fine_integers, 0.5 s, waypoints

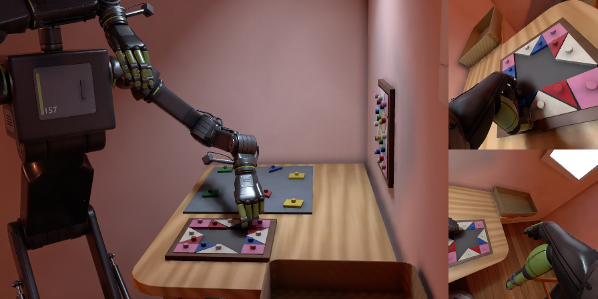R 420 76 1197, 0 0 -100, 100 0 0, 96, tips 15 -12 123, 21 106 124, 4 106 125, -13 107 122, -28 104 102. L 483 318 792, -1 1 -100, -85 53 1, 15, tips 17 -25 107, 17 -67 108, 6 -43 71, -10 -42 62, -22 -40 56. Base. Camera 1556 -439 1311, -81 54 -23, 56 83 -6
42006,7564,119722,22206,22220,-42,9600,1493,-1202,12307,2112,10563,12425,394,10632,12533,-1255,10667,12163,-2816,10435,10224,48263,31848,79225,15266,-27429,-163,1517,1744,-2517,10737,1728,-6726,10763,620,-4342,7081,-1006,-4163,6227,-2150,-4034,5620,0,0,0

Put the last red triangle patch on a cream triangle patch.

42009,7546,119727,22209,22218,-17,9600,1492,-1200,12307,2112,10562,12425,393,10631,12533,-1256,10666,12164,-2816,10434,10224,47561,32736,81270,15499,-27278,-162,1415,1691,-2580,10692,1725,-6819,10748,620,-4348,7364,-1004,-4062,6500,-2146,-4033,5797,11,-14,0
